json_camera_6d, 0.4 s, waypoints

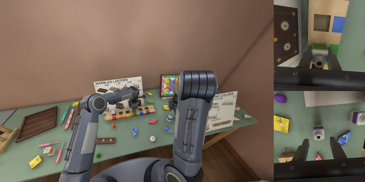R 280 175 727, 1 74 67, 21 66 -73, 47. L -26 169 824, 0 74 67, 21 66 -72, 31. Base. Camera 734, 0 -74 -67
{"right": {"position": [0.280, 0.175, 0.727], "rotation": [0.978, -0.143, 0.150, 0.207, 0.657, -0.725], "gripper": 0.047}, "left": {"position": [-0.026, 0.169, 0.824], "rotation": [0.978, -0.139, 0.158, 0.210, 0.659, -0.722], "gripper": 0.031}, "base": [0.000, 0.000, 0.000]}

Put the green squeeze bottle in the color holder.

{"right": {"position": [0.280, 0.175, 0.727], "rotation": [0.978, -0.143, 0.150, 0.208, 0.657, -0.725], "gripper": 0.047}, "left": {"position": [-0.026, 0.170, 0.826], "rotation": [0.978, -0.140, 0.156, 0.210, 0.659, -0.722], "gripper": 0.047}, "base": [0.000, 0.000, 0.000]}
